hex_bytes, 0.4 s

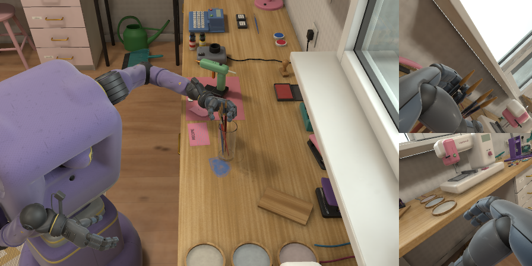R -276 1004 657, 72 51 46, 55 -2 -84, 83, tips 17 -11 104, 26 92 107, 7 92 107. L 70 877 1013, -5 -2 -100, -100 8 5, 40, tips 17 -12 105, 26 -68 106, 7 -68 106. Camera 1069, 0 68 73, 100 0 0

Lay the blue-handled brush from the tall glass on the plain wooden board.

8008008008008008000008008008008008008008008008008077F380C800800800B4F7FE7BC80080084B80180084B801
